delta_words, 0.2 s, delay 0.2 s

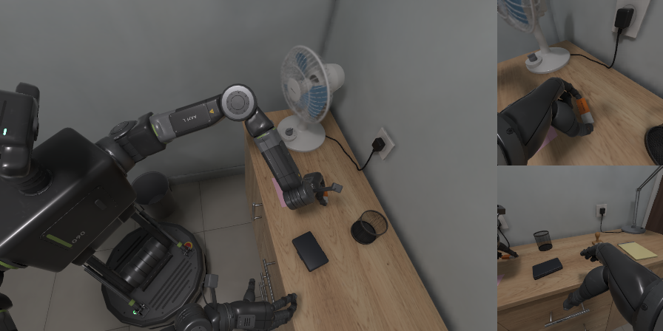R 62 745 106, 45 68 57, 89 -26 -38, 96, tips 15 -12 123, 21 106 124, 4 106 125, -13 107 122, -28 104 102. L 266 801 429, 51 86 -5, -10 1 -99, 40, tips 16 -7 125, 15 -79 125, 6 -44 68, -10 -39 59, -21 -39 54. Camera 845, 0 83 56, 100 0 0

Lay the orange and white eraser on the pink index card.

R right 0t500500500i500500500r500500500 L left 70 up 17 away 24 cw 12 close 15t501487500i501512499m500500497r500499498l500499497
